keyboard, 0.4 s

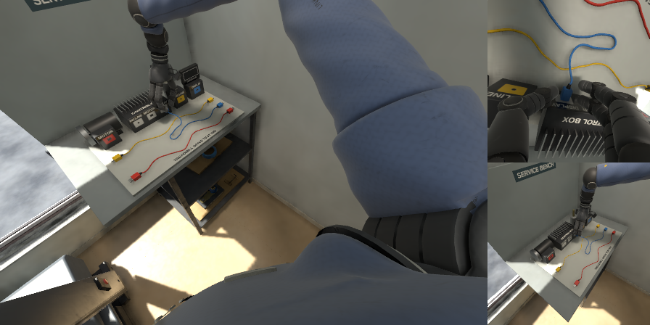R -344 512 723, -14 98 -15, -40 -19 -90, 34, tips 0 -30 177, 15 26 178, -15 27 178. Base. Camera 597, 0 79 61, 100 0 0

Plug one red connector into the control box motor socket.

> d36 r21 s28 x2 thumb 0 2 0
